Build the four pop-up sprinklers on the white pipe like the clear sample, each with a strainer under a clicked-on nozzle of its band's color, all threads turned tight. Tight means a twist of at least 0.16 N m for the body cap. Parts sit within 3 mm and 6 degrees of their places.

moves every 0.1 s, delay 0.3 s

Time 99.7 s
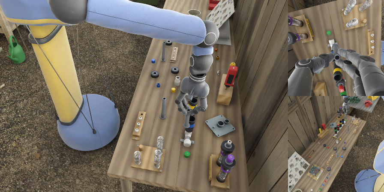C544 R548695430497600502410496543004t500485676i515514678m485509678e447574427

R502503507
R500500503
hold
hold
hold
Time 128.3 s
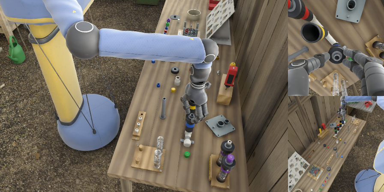C544 R554717441500600500550500413034t500472676i515529678m485529678e449609429

R499498501500500500500
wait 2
Ri500497499m500496499
R499498501
hold
Rm500496499
hold
Rt500502500i500498500m500497500
R499500502500499500500t500501500i500499500m500499500
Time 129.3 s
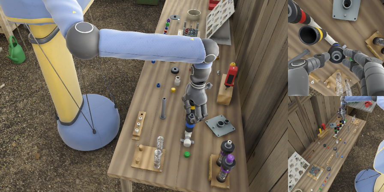C544 R554717441500600500548500412034t500472676i515528678m485528678e449609429

R498501502500496500500t500499500i500501500m500501500e502496501
R498501502500490500500t500497500i500503500m500503500e504491501
R499501501500483500500t500495500i500504500m500504500
R499501502499471500500
R499499502499460500500e503494501
R499498501500453500500
R499498501500452500500m500501500
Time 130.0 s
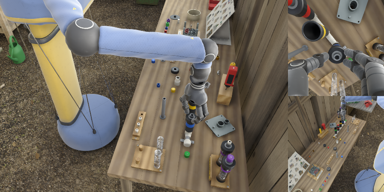C544 R554718441500600500569500428042t500468676i515533678m485532678e449606429

R500498502500452500500
R499499502499451500500e505494502
R499498501499451500500
R499496500499451500500m500499500
R499496500500452500500t500501500e506491502
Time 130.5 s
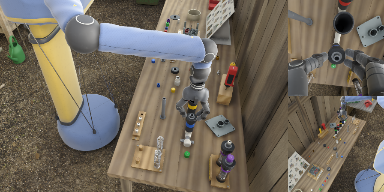C544 R554718441500600500600500508044t500467676i515533678m485533678e450601429

R500496501500452500500t500500501
R500497501499451500500t500499500
R500498502499451500500t500499500
R499498502499451500500t500499500e508493503
R499498502499451500500
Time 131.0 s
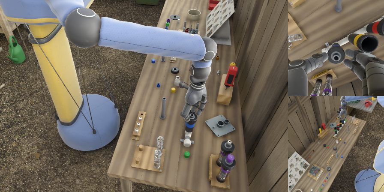C544 R554717440500600500555500584043t500467676i515532678m485533678e451596429

R499497501499452500500
R499498501499451500500m500501500
R500498502499451500500e509491504
R499499502499451500500
R500499502499451500500t500499500
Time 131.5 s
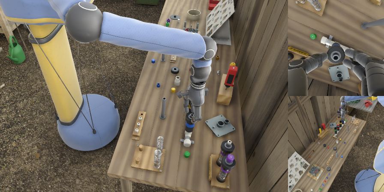C544 R554717440500600500468500595044t500466676i515533678m485532677e452592429

R499501502499450500500
R500500502500452500500
R499499501500455501500
R499498501499456500500
R499498502499453500500
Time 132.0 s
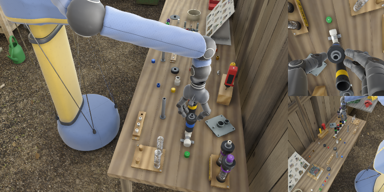C544 R554718441500600500405500532045t500465676i515533678m485533678e454587430

R498498502499450500500
R499498502500449500500
R499498501500449500500e507489505
R499498501499449500500
R499497502499449500500
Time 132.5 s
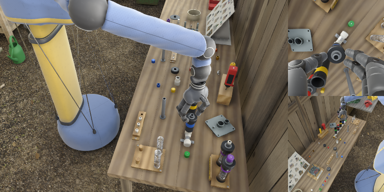C544 R554718441500600500415500447046t500465676i515534678m485533678e456582431

R499497502500455500500
R498499501500465500500m500501501
R499499501500479500500
R499499501500491500500
hold
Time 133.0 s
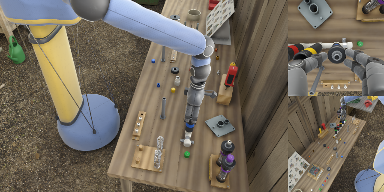C544 R554718441500600500483500401046t500465676i515534678m485533678e458576433

R499498502
hold
hold
R499498501499502500500t500504500
R499498501500506500500e499513498
R499498502500519500500
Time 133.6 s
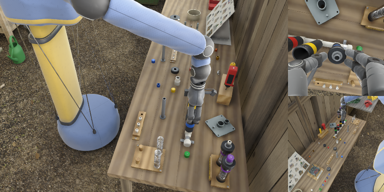C544 R554718441500600500491500400046t500465676i515534678m485534679e459575434

R499499501500533500500t500504501
R499499501500543500500t500499500m500499499
R499499501501548500500t500503499i500497499m500496499
R499499501501551499500t500504498i500496499m500495499
R499499500500551499500
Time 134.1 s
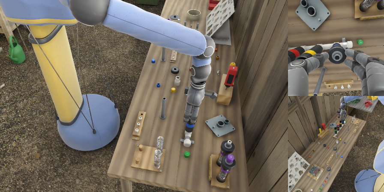C544 R554718441500600500449500414042t500469677i515534678m485534678e457581432

R499499500500549500500
R499499500500546500500e503509501
R499499501500544500500t500504499i500498500
R498499501501546500500e502510500
R498500500501549500500
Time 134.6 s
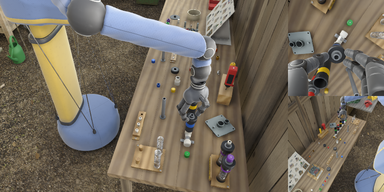C544 R554718441500600500401500487039t500469676i515532677m485531678e454587430

R498500500500551500500t500505499
R497500500500550500500
R497500501501549500500e502510501
R497500501501549500500
R497500502500549500500
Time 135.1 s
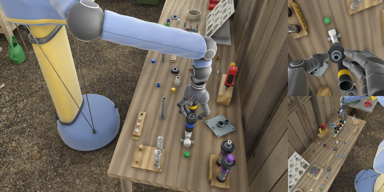C544 R554718440500600500428501570038t500470676i515531677m485530678e452593429

R497500502500548500500t500503500i500498500m500499500
R498500502501548500500
R498500502501549500500i500499500e503511502
R498501502501549500500
R498501502501548500500
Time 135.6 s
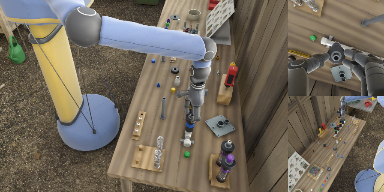C544 R554718440501600499511500599037t500471676i515530677m485529678e451597429

R498501502501548500500
R498501503501548500500e502509502
R498501503501549500500m500498500
R499500503501549500500
R499501503501549499500
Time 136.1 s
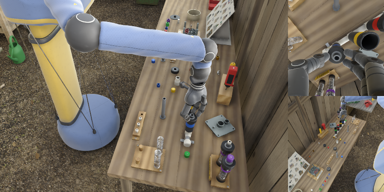C544 R554718440500600499585500553036t500471676i515530678m485530678e450602429

R499501503501549499500i500498499m500497499e502510502
R499501503501549500500m500498499
R500501503500548500500
R500501503500548499500i500499500
R500500503500549499500e502508502
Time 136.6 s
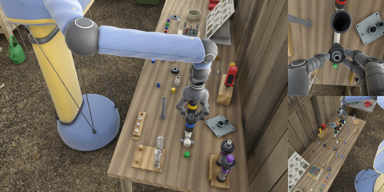C544 R553718440500600500596500473036t500472676i515530677m485530678e449605429

R499501502500544500500
R499501502500526500500
R499500502500509499500
R499500501
hold
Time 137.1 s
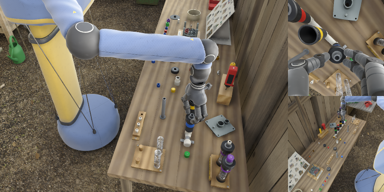C544 R554718441500600500545500411035t500472676i515530677m485530677e449609429

R499498501500500500500
hold
Rt500503500i500497500m500497500
hold
R499498501500500500500
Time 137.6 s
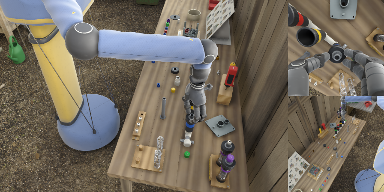C544 R554718441500600500541500409035t500472676i515530677m485529677e448609429

Rt500503499
Rt500504499i500497499m500496499
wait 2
R499500502500498500500t500502500i500499500m500499500
R500501502499496500500t500499500i500501500m500501500e503497502
R500501502499492500500t500498500i500502500m500502500e505492502
R499501502500487500500t500496500i500503500m500503500
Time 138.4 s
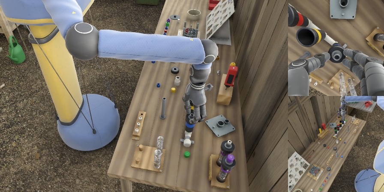C544 R554718441500600500541500409034t500472676i515529677m485529678e448609429

R499501501500479500500t500496500i500504500m500504500
R499500501500470500500e504491501
R499499502499462500500t500498500m500503500e506481501
R499498502499457500500i500501500m500502500
R499498501499455500500
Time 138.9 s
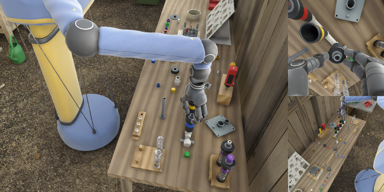C544 R554718441500600500562500422041t500469676i515533677m485532677e449605429

R499498501500453500500i500498500e504493502
R499498500500452500500i500498500m500499500
R499496500499452500500t500501500m500498500
R499494501499452500500t500499500e505491502
R499494501499451500500e505490502
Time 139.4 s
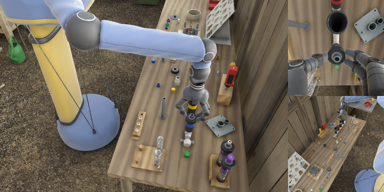C544 R553718441500600500600500493045t500467676i515534678m485535678e451598429

R500495501499451500500i500501500e507491503
R499497501500451501500
R500498502500451501500t500499501m500501501
R499499501499451500500
R500498502499451500500i500502501e506492503
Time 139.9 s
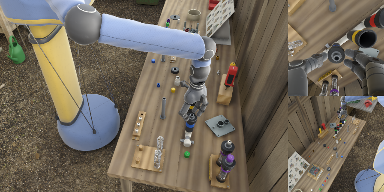C544 R554717440500600500567500574044t500466676i515533677m485533678e452592429

R500498502499451500500
R499498502499454500500
R499497502500456500500m500503500
R499499502499456500500
R500501501499453500500
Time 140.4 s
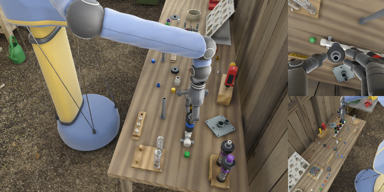C544 R554717440500600500483500599045t500465677i515534678m485532678e453588430

R500502501499450500500
R499502502499449500500
R498500502499450500500e508490505
R499498502500449500500
R499498502500449500500t500501499
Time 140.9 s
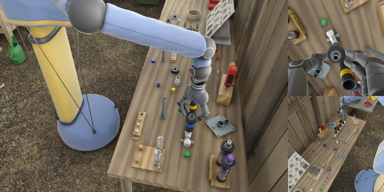C544 R554718441500600500413500550046t500465677i515534678m485534678e455584431

R499500502499450500500
R499497501499449500500e509487507
R499497502499452500500
R499498502500462500500e502504501
R499499501500474500500e499514498
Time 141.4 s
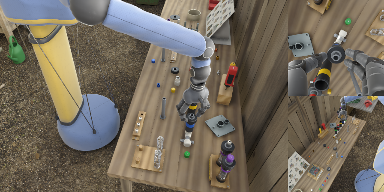C544 R554719441500600500409500459047t500465676i515534678m485534678e459577433

R498499500500488500500
Ri500498500
hold
hold
hold
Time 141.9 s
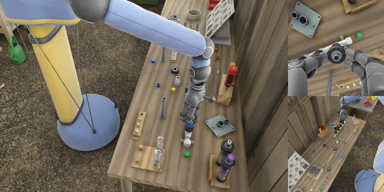C544 R554719441500600500440500420046t500465676i515535678m485534678e458577433

R499498501500501500500t500502500m500497500e501508500
R499498501500505500500t500504501m500495500e500514499
R499499501500514500500i500499500m500495500e499517498
R499499501500524500500t500505500m500499500
R499499501500536500500t500502499i500496499m500497499
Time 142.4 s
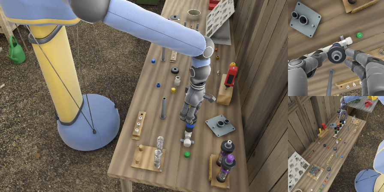C544 R554718441500600500439500421045t500466676i515534679m485533678e457579432

R499499501500546500500t500505498i500494499m500496499
R499499501500548500500m500495499
R499499501500545500500t500506499m500495499
R499499500500545500500t500505499
R499500501501548499500e501507500
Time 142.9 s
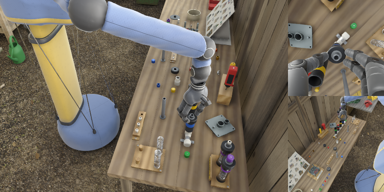C544 R554718441500600500404500470041t500468676i515532678m485531678e455586431

R498500501500550499500
R498499501500550500500
R498500500501549500500
R498500501501549500500e502511501
R497500501501549500500
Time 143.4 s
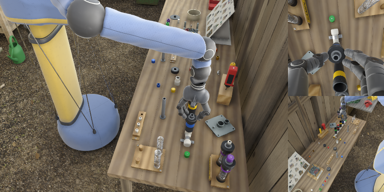C544 R554718441501600500417501555039t500468677i515531678m485529678e453591430

R497500501500549500500
R497500501500549500500m500499500
R497500502501549500500
R497500502501549500500e503511502
R497500502501549501500
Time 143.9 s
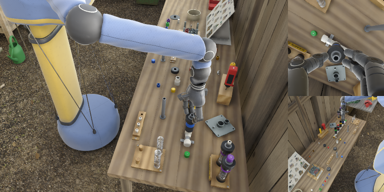C544 R554718440501600500492501600039t500468677i515531678m485528678e451596429

R498500503501549500500
R498501503501549500500t500505499i500499500m500498500
R498500502501549500500e503509502
R498501503500548500500m500497499
R499500503500549500500
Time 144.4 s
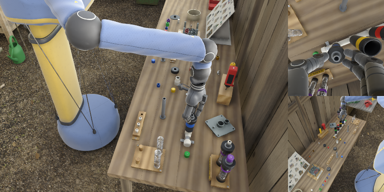C544 R554718440500600500568500573038t500469676i515530678m485529678e450600429

R499500503501549500500
R499501503501549500500
R499501502500549500500e503508503
R499500502500549500500
R499500502501549499500
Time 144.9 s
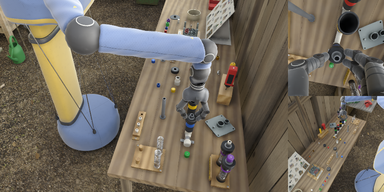C544 R554719440500600500598500482037t500470676i515531678m485529678e449606429

R499501502501542499500e501505501
R499500502500531500500
R499500502500518500500
R499500502500507500500
hold
